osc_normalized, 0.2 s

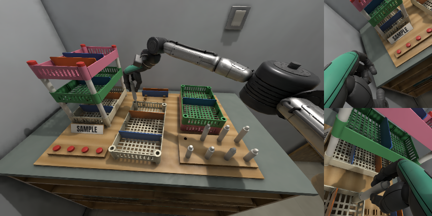R 604 75 1034, 4 8 -100, 47 88 8, 9, tips 15 35 123, 24 60 125, 6 58 125, -10 43 56, -22 42 51. L 227 446 1111, 0 0 -100, -99 15 0, 19, tips 17 -23 107, 17 -71 107, 7 -44 74, -10 -40 66, -21 -39 60. Base. Camera 149 -8 1294, 76 -9 -65, -10 -99 1

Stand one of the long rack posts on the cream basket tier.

[0.036, 0.034, -0.024, 0.000, 0.000, 0.000, 1.00, 0.000, 0.000, 0.000, 0.000, 0.000, 0.000, 0.000, 0.000, 0.000, 0.000, 0.000, 0.000, 0.000, 0.000, 0.000, 0.000, 0.000, 0.000, 0.000, 0.000, 0.000, 0.61, 0.000, 0.000, 0.000, 0.000, 0.000, 0.000, 0.000, 0.000, 0.000, 0.000, 0.000, 0.000, 0.000, 0.000, 0.000, 0.000, 0.000, 0.000]
